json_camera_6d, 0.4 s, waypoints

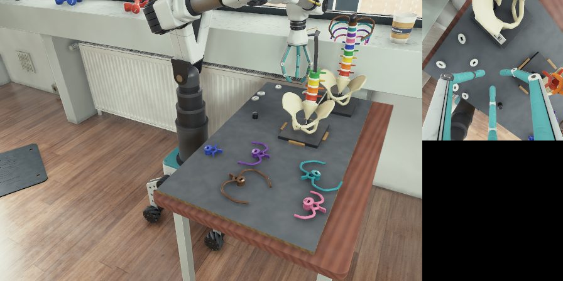R 351 -257 1377, 11 84 54, -30 54 -78, 42, tips 0 -28 199, 24 13 200, -24 14 200. Base. Camera 1451, -4 -83 -55
{"arm": {"position": [0.351, -0.257, 1.377], "rotation": [0.947, 0.077, -0.310, -0.301, 0.543, -0.784], "gripper": 0.042, "thumb": [0.000, -0.028, 0.199], "index": [0.024, 0.013, 0.200], "middle": [-0.024, 0.014, 0.200]}, "base": [0.000, 0.000, 0.000]}

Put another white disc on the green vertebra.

{"arm": {"position": [0.360, -0.221, 1.489], "rotation": [0.766, 0.332, -0.550, -0.641, 0.445, -0.625], "gripper": 0.042, "thumb": [0.000, -0.028, 0.199], "index": [0.024, 0.013, 0.200], "middle": [-0.024, 0.014, 0.199]}, "base": [0.000, 0.000, 0.000]}
